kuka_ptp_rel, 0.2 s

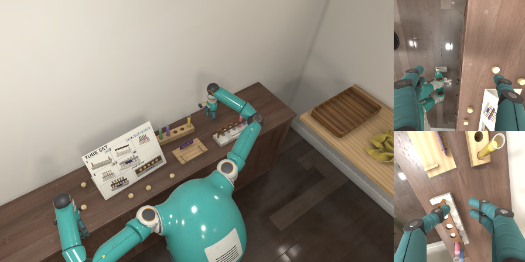R joints 123 97 -77 92 105 -101 39, 502 -427 987, 2 0 -100, 96 -27 2, 34, tips 0 -26 146, 12 25 147, -12 25 146. L joints 122 136 -78 118 -69 102 13, 298 502 977, 0 -1 -100, 100 1 0, 126, tips 0 75 145, 12 -74 147, -12 -74 147. Torso joints 357. Base. Camera -480 374 2382, 52 -37 -77, -56 -83 2

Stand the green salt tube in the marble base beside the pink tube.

R: PTP_REL {A1 3.25, A2 -6.82, A3 -2.08, A4 -0.60, A5 0.66, A6 0.61, A7 10.13}
R: GRIP(34.1)
L: PTP_REL {A1 0.08, A2 -0.01, A3 0.26, A4 -0.10, A5 0.10, A6 0.23, A7 0.01}
SET_torso({t1 -1.3})
